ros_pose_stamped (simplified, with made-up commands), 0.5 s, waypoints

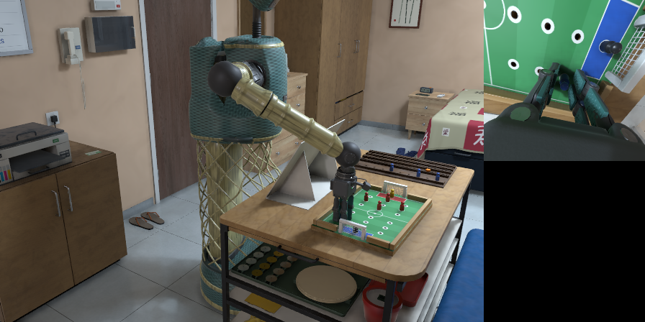R 614 -603 41, 0 0 -100, -25 -97 0, 28. Base. Camera 827 -1996 749, -37 86 -34, 92 39 -1
pose: {position: {x: 0.6138, y: -0.6029, z: 0.0407}, orientation: {x: 0.992, y: -0.126, z: -0.002, w: 0.000}}
gripper: {position: 0.0278}
base: {forward: 0.0000, left: 0.0000, turn_left: 0.000}

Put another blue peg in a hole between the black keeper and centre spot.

pose: {position: {x: 0.6238, y: -0.5555, z: 0.0996}, orientation: {x: 0.992, y: -0.127, z: -0.002, w: 0.000}}
